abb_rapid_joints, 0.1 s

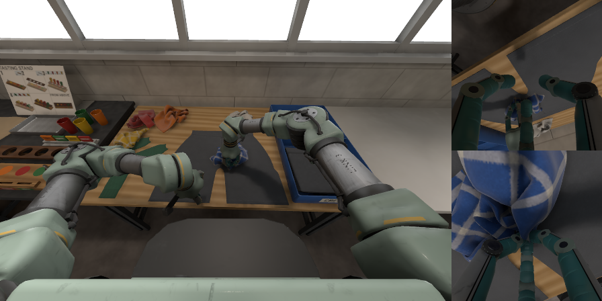R joints 84 4 -118 63 -102 73 20, 562 -20 837, 0 0 -100, -95 -32 0, 0, tips 0 -6 148, 10 6 148, -4 3 148. L joints 68 32 -83 143 107 -136 65, 360 115 956, 31 0 -95, 0 100 0, 39, tips 0 28 147, 23 -13 147, -24 -14 147. Torso joints 429. Base. Head 0 49. Camera 105 1 1462, 66 0 -75, 0 -100 0
T_ROB_R: MoveAbsJ [84.3,4.0,-118.2,63.3,-102.4,72.9,20.2], vmax, fine, tool0;
T_ROB_R: g_MoveTo 0.0;
T_ROB_R: Set_thumb [0.0,-6.2,148.0];
T_ROB_R: Set_index [9.8,6.3,148.3];
T_ROB_R: Set_middle [-4.3,2.8,148.4];
T_ROB_L: MoveAbsJ [67.8,31.8,-83.4,143.5,107.5,-136.2,65.4], vmax, fine, tool0;
T_ROB_L: g_MoveTo 38.5;
T_ROB_L: Set_thumb [0.0,27.5,146.6];
T_ROB_L: Set_index [23.2,-13.4,146.7];
T_ROB_L: Set_middle [-23.6,-14.1,146.9];
Set_torso [429.1];
Set_base [0.0,0.0,0.0];
Set_head [0.0,48.6];

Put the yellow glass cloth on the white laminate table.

T_ROB_R: MoveAbsJ [85.2,4.3,-118.1,64.1,-102.1,73.5,20.1], vmax, fine, tool0;
T_ROB_R: g_MoveTo 33.1;
T_ROB_R: Set_thumb [0.0,18.6,131.6];
T_ROB_R: Set_index [-21.7,-12.3,123.8];
T_ROB_R: Set_middle [26.1,-15.2,122.5];
T_ROB_L: g_MoveTo 38.3;
T_ROB_L: Set_thumb [0.0,27.9,146.4];
T_ROB_L: Set_index [23.6,-13.8,146.8];
T_ROB_L: Set_middle [-23.3,-14.0,146.8];
